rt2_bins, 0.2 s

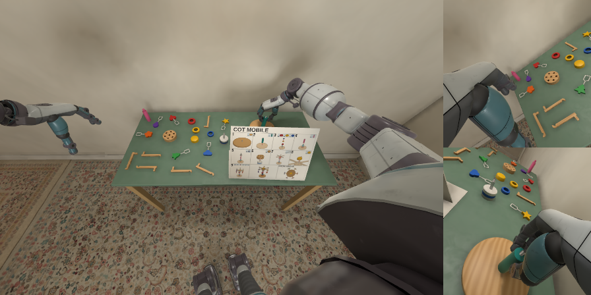R 724 -545 99, -2 0 -100, 54 84 -1, 18, tips 20 42 152, 34 83 155, 9 78 153. L 659 331 359, 1 0 -100, -92 39 -1, 119, tips 22 14 152, 30 -130 154, 6 -130 154. Base. Head -20 54. Camera 144 -26 776, 55 -20 -81, -34 -94 0

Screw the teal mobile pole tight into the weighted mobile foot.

0 127 128 128 128 128 71 247 127 125 129 128 129 129 128 129 129 128 128 128 128 128 128 0 128 128 128 128 128 128 128 128 128 128 128 128 128 128
